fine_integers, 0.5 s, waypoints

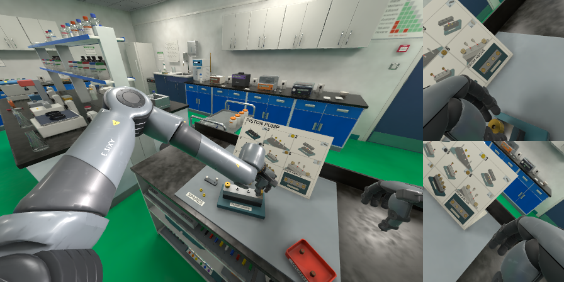R 515 -281 225, 0 0 -100, 100 0 0, 57, tips 17 10 124, 27 83 125, 6 84 125, -16 84 121. L 568 4 113, -8 4 -100, -86 49 9, 28, tips 16 -25 124, 26 -69 125, 6 -69 125, -13 -40 66. Base. Camera 132 37 584, 78 34 -52, 40 -92 0
51473,-28074,22489,22210,22217,4,5730,1694,983,12371,2689,8345,12462,560,8382,12455,-1590,8389,12115,56771,367,11338,15479,-26695,-1175,2778,1644,-2463,12381,2552,-6890,12455,560,-6892,12455,-1308,-3988,6629,0,0,0

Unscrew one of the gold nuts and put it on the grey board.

51486,-28124,22473,22210,22217,2,5733,1703,957,12369,2701,8365,12463,560,8343,12462,-1604,8351,12113,56883,398,11573,6144,-30701,-1310,2821,1625,-2396,12383,2571,-6923,12468,560,-6968,12497,-1337,-4054,6571,6,-1,0
